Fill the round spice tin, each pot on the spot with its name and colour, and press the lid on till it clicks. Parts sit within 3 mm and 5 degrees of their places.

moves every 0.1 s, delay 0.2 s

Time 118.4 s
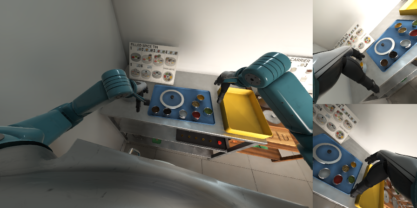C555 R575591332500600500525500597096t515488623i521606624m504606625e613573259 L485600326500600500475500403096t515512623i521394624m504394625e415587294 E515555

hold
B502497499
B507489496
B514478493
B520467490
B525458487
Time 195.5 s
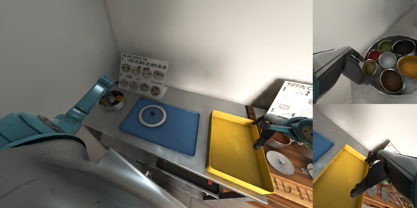C546 R601594299500600500554500584096t515488623i521606624m504606625e608585221 L409632379500600500595500468034t515487624i515421625m506455563e412590301 E533546

L500510500
L500505500
hold
hold
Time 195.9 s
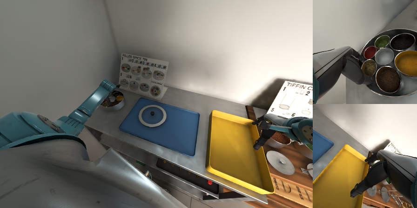C546 R601594299500600500554500584096t515488623i521606624m504606625e608585221 L409638379500600500595500468034t515487624i515421625m506455563e414592300 E533546

L500501500t501489499i501510499
Lt500496500i500503500
Lt500501500i500499500
Lt500501500i500499500
Lt500502500i500499500
L500501500t500502500i500498500
Lt500504500i500496500
L500499500t500503500i500497500
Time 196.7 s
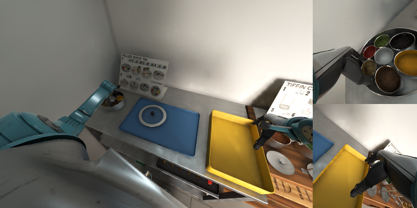C546 R601594299500600500554500584096t515488623i521606624m504606625e608585221 L409639379500600500595500468038t515489625i515418625m506455563e414592300 E533546

L500490500m500501505
L501479500t500497500i500503500m500501512
L507471498500504500500t500491500i500505500
L515469497500509500500t500490500i500505500
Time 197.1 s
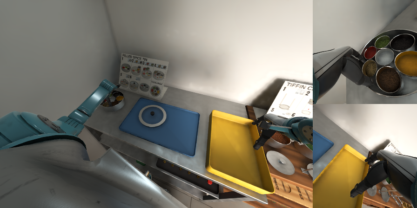C546 R601594299500600500554500584096t515488623i521606624m504606625e608585221 L409636379500600500595500468041t515492625i515415625m506456565e413592300 E533546

L529477494500514500500t500497500i500505500
L543488492500517500500t500498500i500505500e499501498
L550495490499518500500i500502500
L551498490499518500500t501494499i501506499m500500498
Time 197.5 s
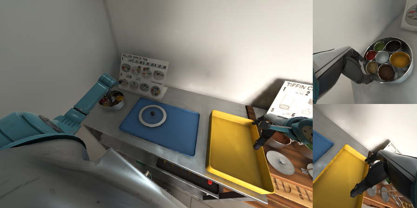C546 R601594299500600500554500584096t515488623i521606624m504606625e608585221 L419625377500600501589501454030t515484625i515422625m506456574e411590300 E533546

L552500490500519499500t501500500i500501500m500501500
L552501490500519499500t500496499i500505499m500500499
L551500490500519500500t500501500i500499500m500500501
L551500490500519500500
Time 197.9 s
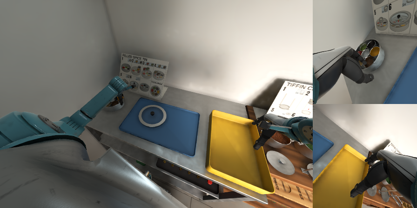C546 R601594299500600500554500584096t515488623i521606624m504606625e608585221 L443624372499600500570501429025t515481624i515426625m506457574e415593299 E533546

L551500490500519499500i500498501e514504507
L551500490499519499500e516504508
L551500490499518499500e519504508
L551501490500518499500
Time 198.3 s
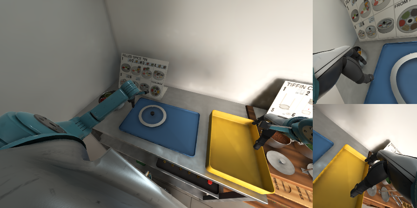C546 R601593299500600500554500584096t515488623i521606624m504606625e608585221 L462624369499600501551501414026t515481624i515425625m506457574e420595301 E533546

L551502490500519499500
L549504491500519500500
L540509493500516500500
L529513494500512499500
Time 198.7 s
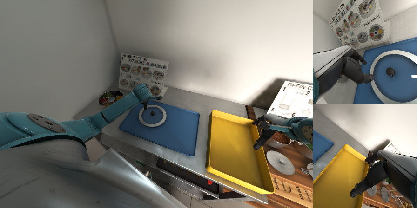C546 R601593299500600500554500584096t515488623i521606624m504606625e608585221 L487625364499600500522500402026t515481624i515425626m506457574e431597305 E533546

L517512496500508499500
L507510498500505499500
L502506499
L500503500500501500500
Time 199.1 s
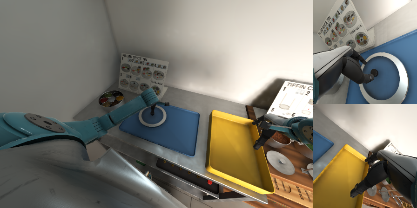C546 R601593299500600500554500584096t515488623i521606624m504606625e608585221 L495630363500600500509500400026t515481624i515425626m506457574e434599304 E533546

hold
hold
hold
L498509500
L497518500t500497500i500503500
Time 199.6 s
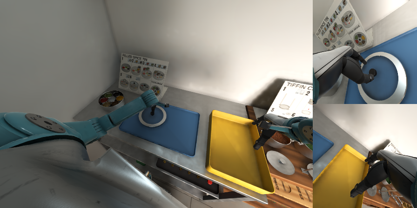C546 R601593299500600500554500584096t515488623i521606624m504606625e608585221 L495631363500600500508500400026t515481624i515425626m506457574e434599304 E533546

L498521500t500495500i500506500
L499517500
L500511500t500496500i500506499
L500506500t500497500i500506499
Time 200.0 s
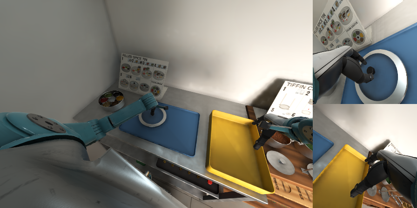C546 R601593299500600500554500584096t515488623i521606624m504606625e608585221 L495637363500600500508500400022t515479624i515428626m506457574e433600302 E533546

Lt500497500i500505500
Lt500497500
Lt500501500i500503500
Li500505500
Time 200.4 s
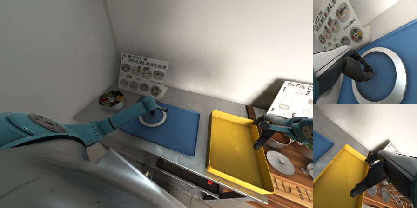C546 R601593299500600500554500584096t515488623i521606624m504606625e608585221 L495640363500600500508500400015t516475624i516435625m506457574e433601301 E533546

Lt500494499i500506499
Lt501481495i502517494m500500497
Lt503470490i505527488
Lt503468488i506529486m500500497
L500499500t503468488i506529486m500500497
L500490500m500500497
L500479500m500500497e498494508
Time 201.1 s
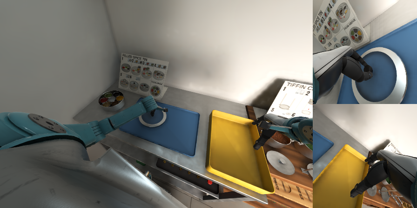C546 R601593299500600500554500584096t515488623i521606624m504606625e608585221 L495640363500600500508500400011t516473624i515438625m506456571e433600301 E533546

L500467501m500500497
L497460502
L484461507499500500500m500500497
L470467513
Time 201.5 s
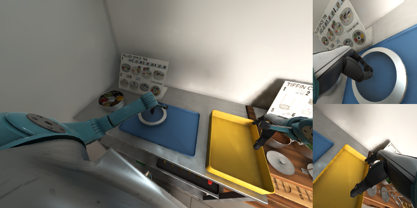C546 R601593299500600500554500584096t515488623i521606624m504606625e608585221 L495632363500600500508500400011t515473624i515438625m506456568e433599304 E533546

L458480517m500500497
L452491520
L450497521e462482495
L450499521m500499499e464480493
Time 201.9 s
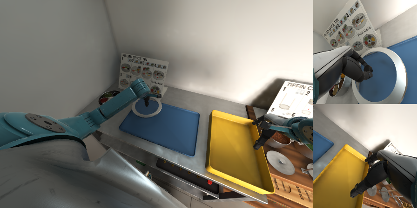C546 R601594299500600500554500584096t515488623i521606624m504606625e608585221 L483619367500600500508500400011t515473624i515438625m507456565e425593307 E533546

L451499520e468481492
L450499520
L450500521
L450499521
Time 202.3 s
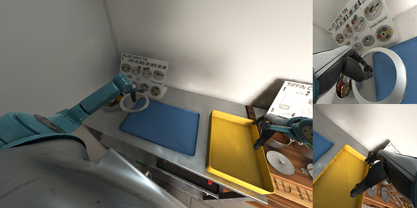C546 R601594299500600500554500584096t515488623i521606624m504606625e608585221 L459618377500600499508499400012t515473624i515438625m507455563e407583303 E533546

L450499520
L450499520
L451500521
L452501520
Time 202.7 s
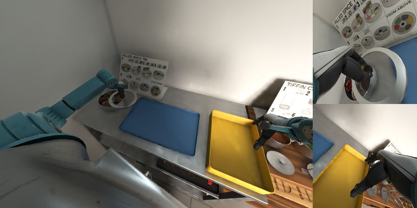C546 R601593299500600500554500584096t515488623i521606624m504606625e608585221 L440618385500600499508499400012t515473624i515438625m507455563e401578301 E533546

L459503517
L468504513
L480505508
L490506504
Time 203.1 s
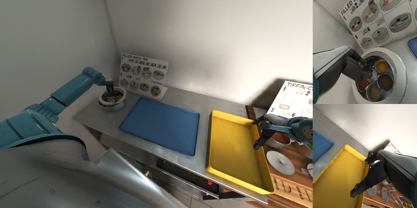C546 R601593299500600500554500584096t515488623i521606624m504606625e608585221 L421619393500600499508499400012t515473624i515438625m507455563e397574300 E533546

L496504502
hold
hold
hold
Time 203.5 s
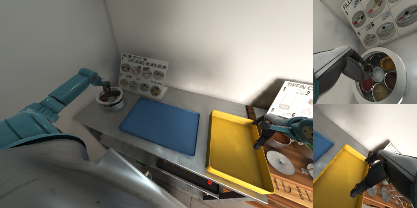C546 R601594299500600500554500584096t515488623i521606624m504606625e608585221 L415621395500600500508500400012t515473624i515438625m507455563e398574301 E533546

hold
L501505499
L501510499
L501512500
